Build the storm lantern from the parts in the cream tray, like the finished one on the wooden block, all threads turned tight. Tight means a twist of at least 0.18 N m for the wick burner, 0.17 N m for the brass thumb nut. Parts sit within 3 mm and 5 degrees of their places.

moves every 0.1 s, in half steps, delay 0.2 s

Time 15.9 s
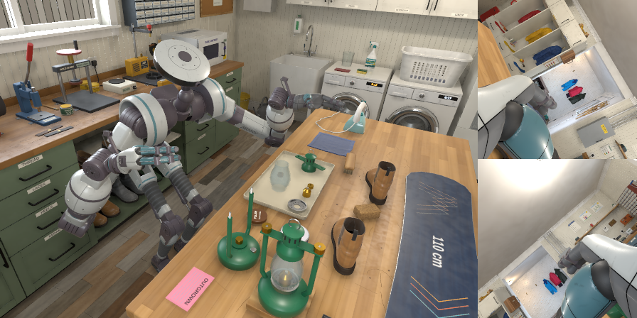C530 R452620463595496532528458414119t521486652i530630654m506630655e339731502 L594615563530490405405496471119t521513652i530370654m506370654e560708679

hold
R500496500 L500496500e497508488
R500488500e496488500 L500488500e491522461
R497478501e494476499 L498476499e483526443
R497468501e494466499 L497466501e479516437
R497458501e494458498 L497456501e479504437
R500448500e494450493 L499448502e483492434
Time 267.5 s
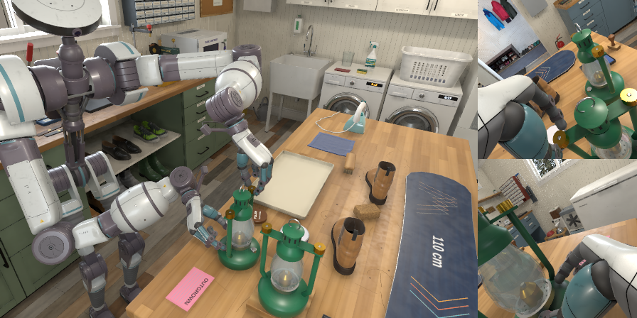C530 R497679432583548470467499406032t528522653i526594655m509554591e363693434 L516637445500600500412500547011t513464653i532420655m509445587e510576572

Lt502488498i499512498
Lt502487497i501513497
Lt499488497i502513497
Lt498488497i503512496
Lt496487497i504513496
Lt496486497i505513496
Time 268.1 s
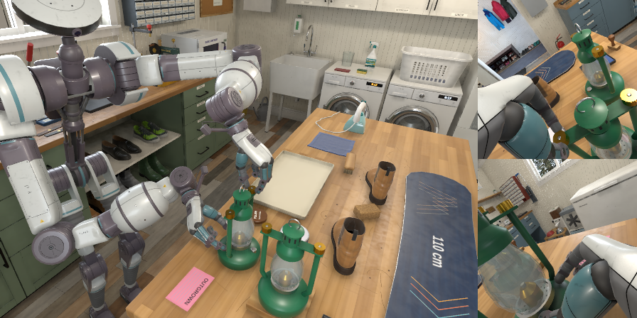C530 R497679432583548470467499406032t528522653i526594655m509554591e363693434 L516636445500600500412500547009t522463653i524423655m509445587e510576572

Lt496485498i506514497
Lt497484498i505514497
Lt497484498i503515497
Lt498484497i501515496
Lt498484497i499515496
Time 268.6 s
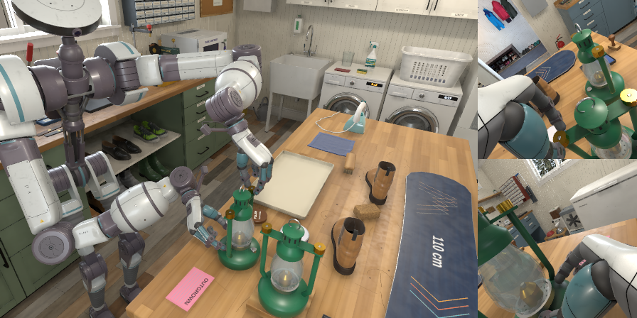C530 R497679432583548470466499406032t528522653i526594655m509554591e363693434 L516636445500600500412500547005t515460654i533425656m509445587e510576572

Lt498490498i500508497
Lt494495499i503502499
Lt491499499i504498500
Lt494501499i501496500
Lt503506499i495492500
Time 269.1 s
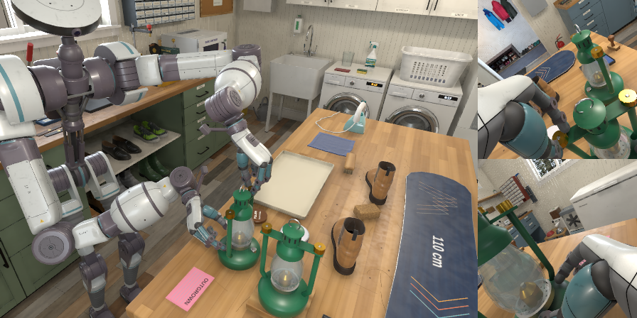C530 R497679432583548470466499406032t528521653i526594655m509554591e363693434 L516636445500600500412500547001t510459655i538430655m509445587e510576572

Lt512509499i489491500
Lt516508499i486492500
Lt499499500i501501500
Lt502500501i498499500m500501503
Lt504501500i494498499m499501506
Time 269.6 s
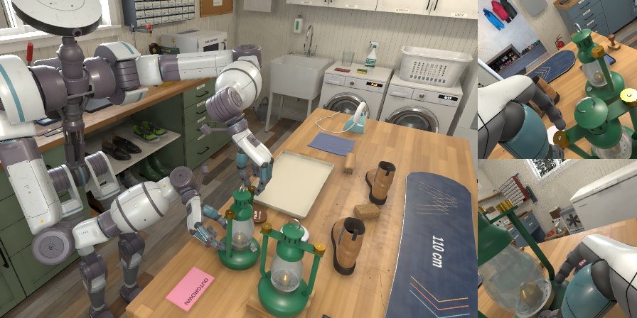C530 R497679432583548470466499406032t528522653i526594655m509554591e363693434 L516636445500600500412500547010t512463653i532421655m509445587e510576572

hold
L503496497t505500500i495501500
L503474497t502502500i499499500
L503462497e497476503
L505474498e497482501
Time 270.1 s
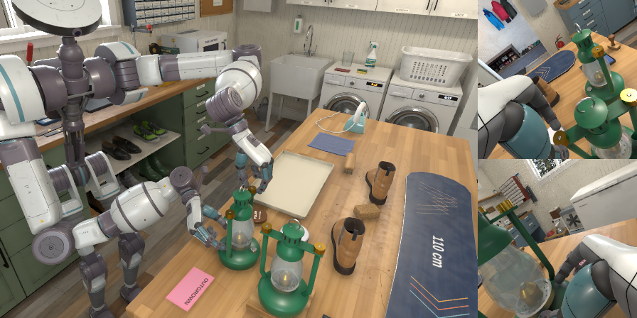C530 R497679432583548470466499406032t528522653i526594655m509554591e363693434 L516636445500600500412500547013t521465653i523418655m508446593e510576572

Li499499500
R503528497
hold
hold
hold
